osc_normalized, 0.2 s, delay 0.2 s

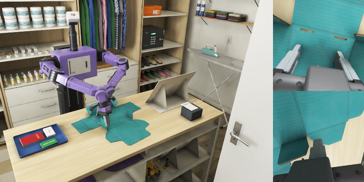R 705 -111 65, 34 0 -94, 94 1 34, 0. L 543 -56 18, 2 -30 -95, -100 -6 0, 84. Base. Camera 1768 -795 923, -68 59 -44, 64 77 4

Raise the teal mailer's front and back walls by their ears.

[-0.050, 0.000, 0.047, 0.000, 0.000, 0.000, 0.99, 0.000, 0.000, 0.000, 0.000, 0.000, 0.000, -0.79, 0.000, 0.000, 0.000]
